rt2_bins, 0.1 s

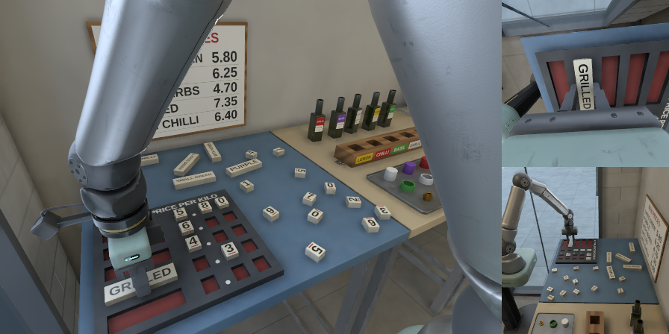R 387 277 29, 0 0 -100, 100 -2 0, 29. Base. Camera 53 264 413, 76 -42 -50, -47 -88 2

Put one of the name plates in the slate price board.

0 128 128 127 128 128 128 153 128 128 128
